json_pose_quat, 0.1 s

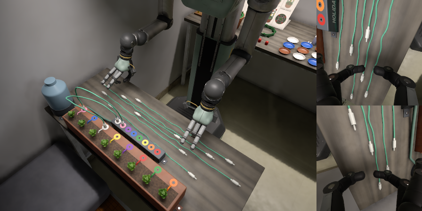R 460 -221 61, 32 -3 -95, 94 -14 32, 17, tips 0 -18 129, 23 102 129, 0 16 131, -23 102 129. L 474 263 63, 28 0 -96, -95 -12 -28, 18, tips 0 18 128, 23 -103 129, 0 -17 131, -23 -103 129. Base. Camera 971 460 855, -49 -41 -76, -64 77 0
{"right": {"position": [0.460, -0.221, 0.061], "rotation": [0.116, 0.746, 0.645, 0.113], "gripper": 0.017, "thumb": [0.000, -0.018, 0.129], "index": [0.023, 0.102, 0.129], "middle": [0.000, 0.016, 0.131], "ring": [-0.023, 0.102, 0.129]}, "left": {"position": [0.474, 0.263, 0.063], "rotation": [0.094, -0.741, 0.656, -0.108], "gripper": 0.018, "thumb": [0.000, 0.018, 0.128], "index": [0.023, -0.103, 0.129], "middle": [0.000, -0.017, 0.131], "ring": [-0.023, -0.103, 0.129]}, "base": [0.000, 0.000, 0.000]}

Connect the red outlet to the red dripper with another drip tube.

{"right": {"position": [0.460, -0.221, 0.048], "rotation": [0.082, 0.713, 0.693, 0.077], "thumb": [0.000, -0.019, 0.130], "ring": [-0.023, 0.103, 0.129]}, "left": {"position": [0.471, 0.274, 0.047], "rotation": [0.072, -0.712, 0.694, -0.079], "thumb": [0.000, 0.018, 0.129], "middle": [0.000, -0.017, 0.130]}}
